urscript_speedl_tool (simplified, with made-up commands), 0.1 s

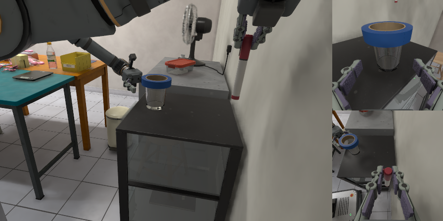R 163 32 431, 16 62 77, 98 0 -20, 18. L -61 272 805, 61 18 -77, -78 0 -62, 104. Camera 329, 2 41 91, 100 -6 0

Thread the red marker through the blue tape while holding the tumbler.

right: speedl(in_tool([0.000, 0.000, 0.000, 0.00, 0.00, 0.00]), a=5)
right: rq_move(254)
left: speedl(in_tool([-0.002, -0.009, 0.128, 0.00, 0.00, 0.00]), a=5)
left: rq_move(5)
